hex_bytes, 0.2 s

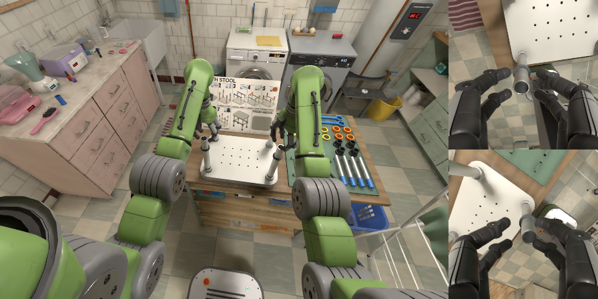R 222 533 449, 0 100 0, 45 0 -89, 34, tips 19 -25 146, 18 25 147, -18 22 145, -18 -25 147. L -75 534 489, 0 100 0, 95 0 -32, 35, tips 18 26 147, 18 -25 147, -18 -25 147, -18 25 147. Base. Head 8 52. Camera 808, 0 79 61, 100 0 0

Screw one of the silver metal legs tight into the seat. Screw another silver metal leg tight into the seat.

7FB7FE7FF800800800B948008008008008008008008168088008008007FE7FA801800800800B9D8008008008008008008008008008008008007DC801801800800
